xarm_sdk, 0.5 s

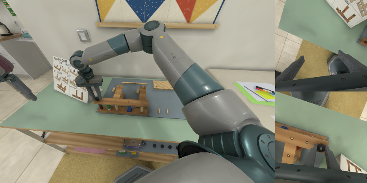R 609 4 138, 0 0 -100, 41 91 0, 29. L 632 337 251, 0 0 -100, 0 -100 0, 128. Base. Head -28 43. Camera 127 -37 583, 64 -34 -69, -47 -88 0
right.set_servo_cartesian([609.5, 4.2, 137.8, 179.9, 0.1, 155.9])
right.set_gripper_position(191)
left.set_servo_cartesian([631.8, 336.8, 251.2, 179.9, 0.1, 0.1])
left.set_gripper_position(850)
base.move(0.0, 0.0, 0.0)
head.move(-28.0, 43.3)

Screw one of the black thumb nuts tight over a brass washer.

right.set_servo_cartesian([609.2, 4.7, 138.3, 180.0, 0.1, 106.3])
right.set_gripper_position(1)
left.set_servo_cartesian([631.7, 336.6, 251.5, 180.0, 0.1, 0.1])
base.move(-0.1, 0.0, 0.0)
